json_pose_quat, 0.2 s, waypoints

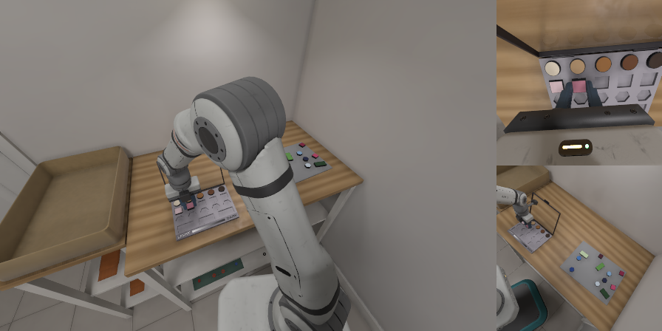R 420 331 828, 0 1 -100, 32 -95 -1, 26. Base. Camera 6 142 1408, 72 -7 -69, -9 -100 0
{"arm": {"position": [0.420, 0.331, 0.828], "rotation": [0.004, -0.987, -0.160, -0.002], "gripper": 0.026}, "base": [0.000, 0.000, 0.000]}

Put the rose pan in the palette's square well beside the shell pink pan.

{"arm": {"position": [0.420, 0.331, 0.824], "gripper": 0.021}}
